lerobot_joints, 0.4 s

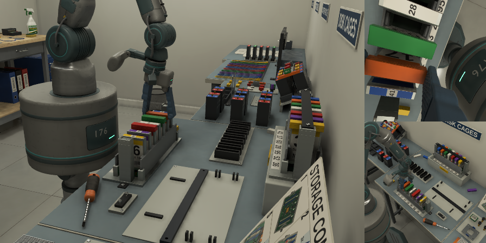R joints -7 18 138 -1 35 -99, 335 35 980, -19 -3 -98, -94 -27 19, 74. Torso joints 251. Base. Camera 1017 -831 1343, -50 79 -34, 84 54 2
{"j1.pos": -6.8, "j2.pos": 18.0, "j3.pos": 138.1, "j4.pos": -0.7, "j5.pos": 34.7, "j6.pos": -98.6, "grip.pos": 83, "t1.pos": 251.3, "forward.pos": 0.0, "left.pos": 0.0, "turn_left.pos": 0.0}

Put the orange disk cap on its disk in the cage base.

{"j1.pos": -6.8, "j2.pos": 17.8, "j3.pos": 138.4, "j4.pos": -0.6, "j5.pos": 34.4, "j6.pos": -98.7, "grip.pos": 94, "t1.pos": 251.3, "forward.pos": 0.0, "left.pos": 0.0, "turn_left.pos": 0.0}
